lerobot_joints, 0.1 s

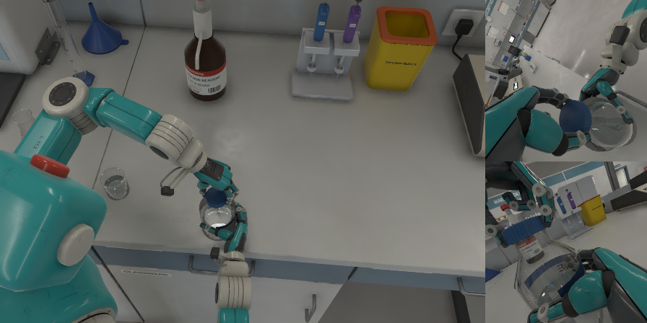R joints 26 40 -43 114 -126 12 -109, 352 4 961, 3 99 -13, 100 -2 9, 63, tips 13 -11 80, 14 64 82, 3 63 83, -8 62 81, -18 61 71. L joints 106 37 -87 109 88 -61 23, 350 8 1030, -1 1 -100, -60 80 1, 34, tips 11 -7 82, 16 -51 83, 3 -50 82, -6 -26 40, -14 -26 36. Torso joints 355. Camera 122 -313 1720, 38 42 -83, 76 -65 2
{"right_j1.pos": 25.7, "right_j2.pos": 39.6, "right_j3.pos": -43.3, "right_j4.pos": 114.4, "right_j5.pos": -126.3, "right_j6.pos": 12.0, "right_j7.pos": -109.0, "right_grip.pos": 100, "right_thumb_x.pos": 13.1, "right_thumb_y.pos": -11.0, "right_thumb_z.pos": 80.2, "right_index_x.pos": 13.6, "right_index_y.pos": 64.1, "right_index_z.pos": 82.4, "right_middle_x.pos": 2.6, "right_middle_y.pos": 63.0, "right_middle_z.pos": 82.8, "right_ring_x.pos": -8.1, "right_ring_y.pos": 62.3, "right_ring_z.pos": 80.8, "right_little_x.pos": -18.5, "right_little_y.pos": 60.7, "right_little_z.pos": 71.5, "left_j1.pos": 106.2, "left_j2.pos": 36.6, "left_j3.pos": -87.4, "left_j4.pos": 109.1, "left_j5.pos": 88.3, "left_j6.pos": -61.4, "left_j7.pos": 22.6, "left_grip.pos": 53, "left_thumb_x.pos": 10.7, "left_thumb_y.pos": -7.3, "left_thumb_z.pos": 82.2, "left_index_x.pos": 16.2, "left_index_y.pos": -51.0, "left_index_z.pos": 82.8, "left_middle_x.pos": 3.2, "left_middle_y.pos": -50.5, "left_middle_z.pos": 82.4, "left_ring_x.pos": -6.1, "left_ring_y.pos": -26.3, "left_ring_z.pos": 39.7, "left_little_x.pos": -13.5, "left_little_y.pos": -26.3, "left_little_z.pos": 35.6, "t1.pos": 355.0}

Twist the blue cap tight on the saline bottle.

{"right_j1.pos": 25.8, "right_j2.pos": 39.6, "right_j3.pos": -43.5, "right_j4.pos": 114.3, "right_j5.pos": -126.2, "right_j6.pos": 11.7, "right_j7.pos": -109.2, "right_grip.pos": 79, "right_thumb_x.pos": 8.5, "right_thumb_y.pos": 29.3, "right_thumb_z.pos": 80.1, "right_index_x.pos": 13.5, "right_index_y.pos": 41.7, "right_index_z.pos": 81.4, "right_middle_x.pos": 3.0, "right_middle_y.pos": 46.0, "right_middle_z.pos": 80.7, "right_ring_x.pos": -7.9, "right_ring_y.pos": 58.4, "right_ring_z.pos": 81.0, "right_little_x.pos": -18.8, "right_little_y.pos": 60.6, "right_little_z.pos": 71.4, "left_j1.pos": 100.9, "left_j2.pos": 34.8, "left_j3.pos": -82.0, "left_j4.pos": 98.8, "left_j5.pos": 104.5, "left_j6.pos": -64.7, "left_j7.pos": -13.3, "left_grip.pos": 30, "left_thumb_x.pos": 13.2, "left_thumb_y.pos": -43.1, "left_thumb_z.pos": 68.9, "left_index_x.pos": 13.8, "left_index_y.pos": -31.8, "left_index_z.pos": 77.4, "left_middle_x.pos": 3.4, "left_middle_y.pos": -32.2, "left_middle_z.pos": 75.4, "left_ring_x.pos": -6.2, "left_ring_y.pos": -26.4, "left_ring_z.pos": 39.0, "left_little_x.pos": -13.3, "left_little_y.pos": -26.2, "left_little_z.pos": 35.0, "t1.pos": 354.9}
